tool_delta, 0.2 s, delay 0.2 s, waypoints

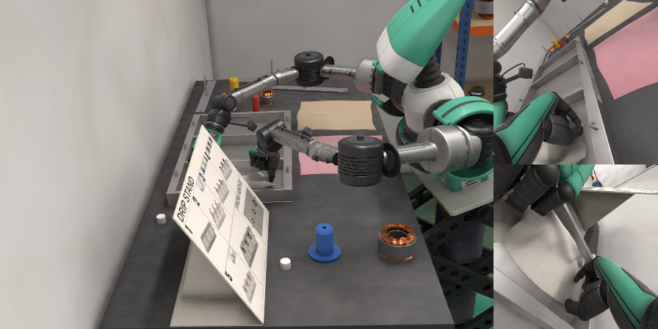R -193 819 1515, -43 90 0, -6 -3 -100, 21, tips 15 22 124, 15 72 125, 6 44 74, -10 40 66, -22 39 60. L 9 826 1496, -1 100 4, 21 4 -98, 0, tips 15 -40 124, 17 -53 125, 7 -44 73, -10 -40 65, -21 -40 58. Base. Camera 845, -3 46 89, 100 7 0

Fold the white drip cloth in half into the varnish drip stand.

R500501504t500500500i500500500m500500500r500500500l500500500 L500500502499501501500t501500500i500500500m500500500r500500500l500500500 B500500500
